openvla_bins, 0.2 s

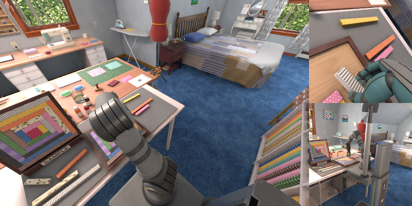R -213 109 751, -19 88 43, 48 -29 83, 18, tips 13 24 104, 20 54 105, 6 54 105. Base. Camera 669, 0 -72 -70

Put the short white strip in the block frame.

135 135 125 125 142 147 11 128 128 128 128 128 128 128 128 128 128 128 128
